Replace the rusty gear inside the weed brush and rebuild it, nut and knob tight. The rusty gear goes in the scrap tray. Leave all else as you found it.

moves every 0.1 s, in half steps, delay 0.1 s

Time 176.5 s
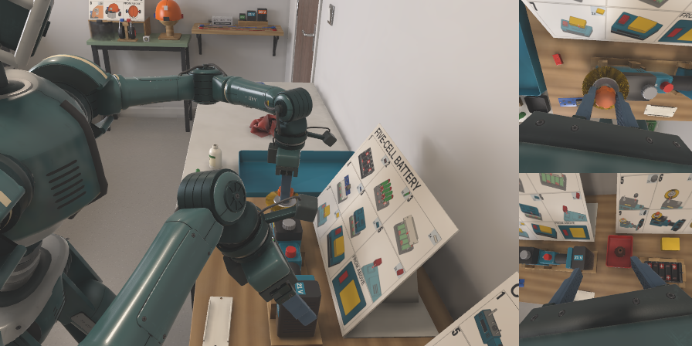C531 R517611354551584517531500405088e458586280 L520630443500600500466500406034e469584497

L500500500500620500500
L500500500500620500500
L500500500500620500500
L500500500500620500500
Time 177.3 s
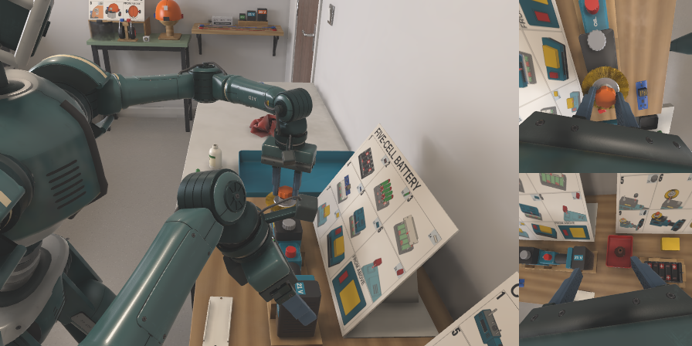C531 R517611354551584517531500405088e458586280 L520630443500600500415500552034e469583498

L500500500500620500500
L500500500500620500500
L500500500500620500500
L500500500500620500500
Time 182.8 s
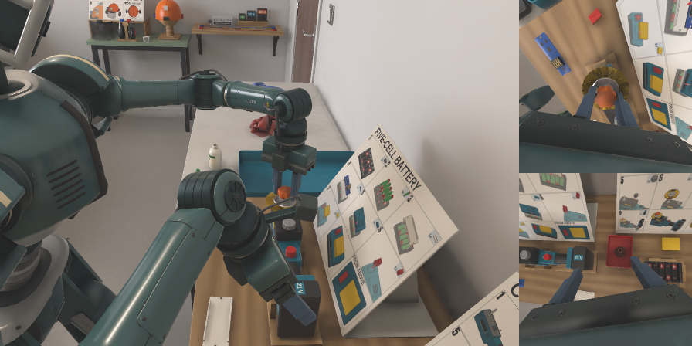C531 R517611354551584517531500405088e458586280 L520630443500600500569500427034e469587497

L500500500500620500500
L500500500500620500500
L500500500500620500500
L500502500501620501500
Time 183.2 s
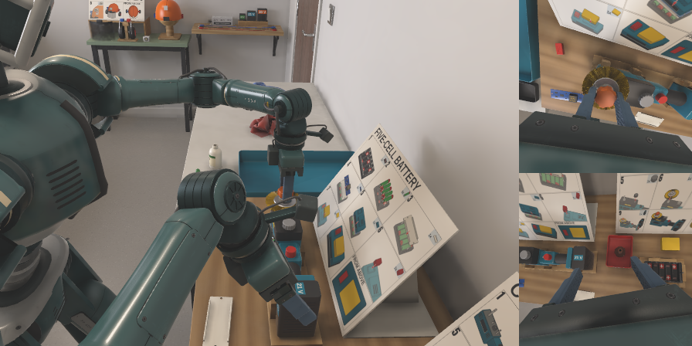C531 R517611354551584517531500405088e458586280 L520630443500600500487500401034e469586497

L500502500501620501500
L500502500500620500500
L500502500500620500500
L500502500500622500500
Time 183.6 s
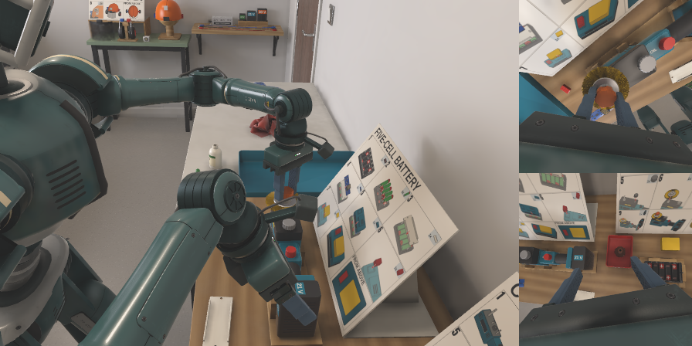C531 R517611354551584517531500405088e458586280 L520630443500600500415500448034e469585497

L500502500500620500500
L500502500500620500500
L500502500500620500500
L500502500500622500500
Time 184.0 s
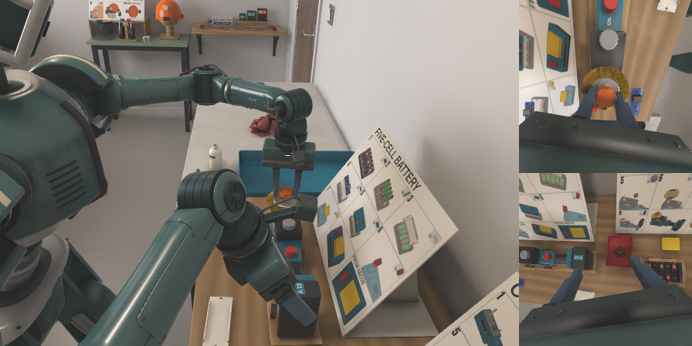C531 R517611354551584517531500405088e458586280 L520630443500600500406500533034e469584497

L500502500500622500500
L500502500500624500500
L500502500500624500500
L500502500500624500500
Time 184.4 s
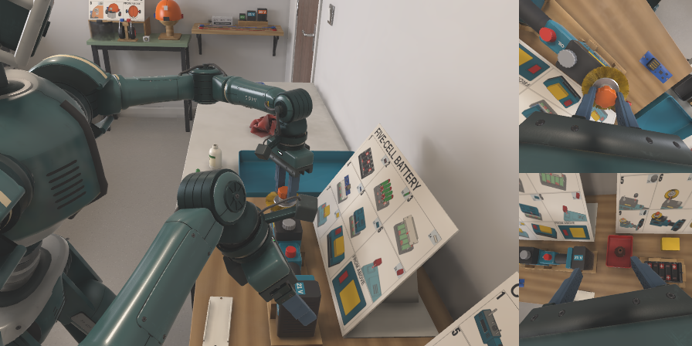C531 R517611354551584517531500405088e458586280 L520630444500600500466500594035e469584497

L500500500500616500500
L499500501500576500500
hold
hold
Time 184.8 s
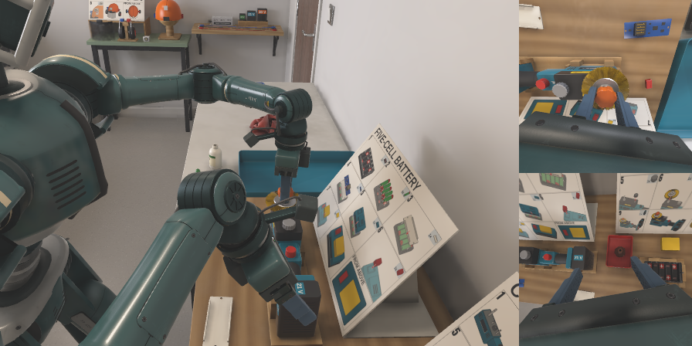C531 R517611354551584517531500405088e458586280 L520630443500600500518500598034e469583498

L500500500
L500500500500506500510
hold
hold
hold
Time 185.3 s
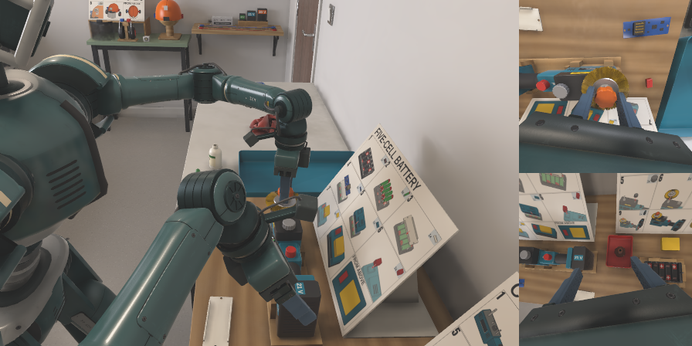C531 R517611354551584517531500405088e458586280 L520630444500600499520501598044e469583498

L500496500
L499478501501498499500
L494458506501494493540
L479452522501482482540
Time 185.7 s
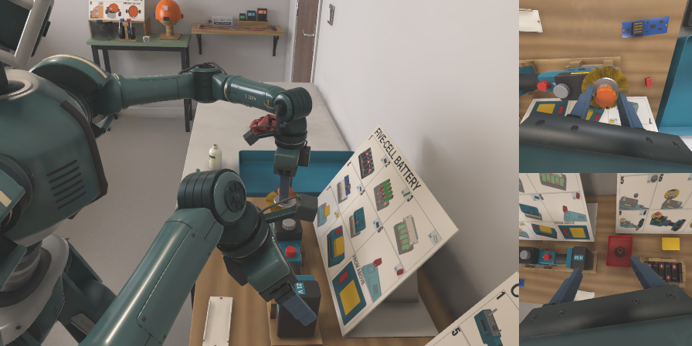C531 R517611354551585517531500405088e458586280 L520627444501600500519500598044e469581499

L458458540501470473540e450478566
L446464553497464469534
L439468558495464468500
L436470558495466468500
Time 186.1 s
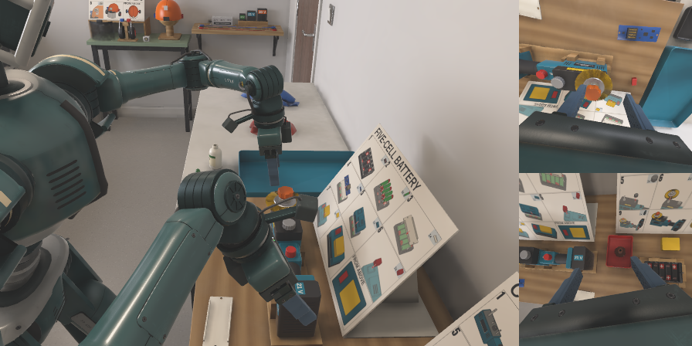C531 R517611354551584517531500405088e458586280 L511618453521598502497499600077e455578514

L439472555494466469500
L450476546491472475500
L464484535493480482500
L482492519497490492500
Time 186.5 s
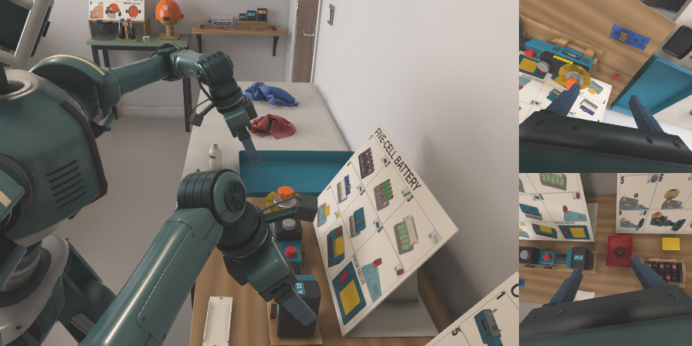C531 R517611354551584517531500405088e458586280 L499612463541591504475507597088e438578525

L494498506
L500500500
L500500500500500500500
hold
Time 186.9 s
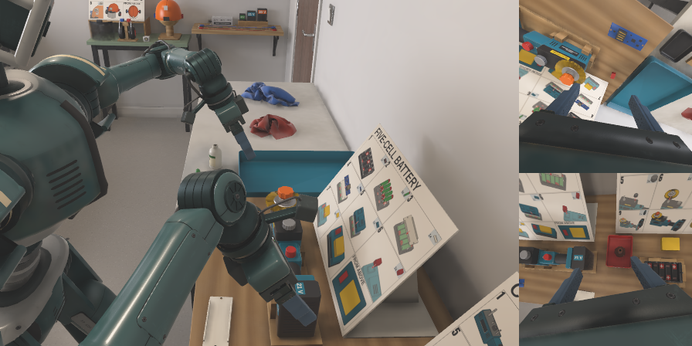C531 R517611354551585517531500405088e458586280 L497612465543590505473508596088e437578525

hold
hold
hold
hold
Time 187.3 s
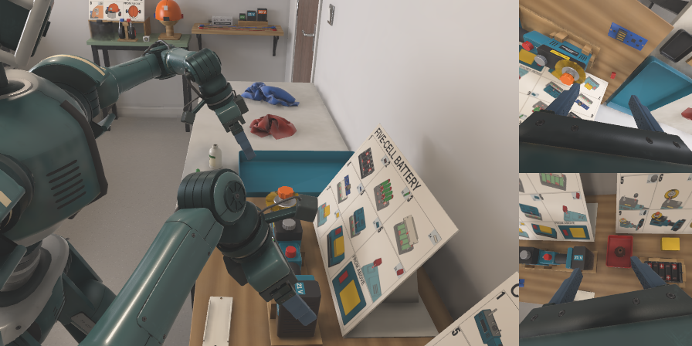C531 R517611354551584517531500405088e458586280 L497612465543590505473508596088e437578525

hold
hold
hold
hold
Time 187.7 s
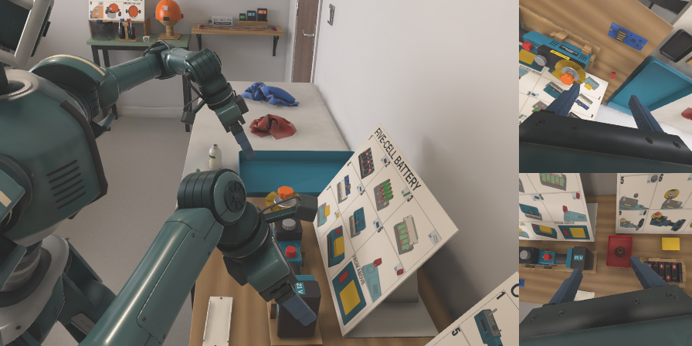C531 R517611354551584517531500405088e458586280 L497612465543590505473508596088e437578525

done
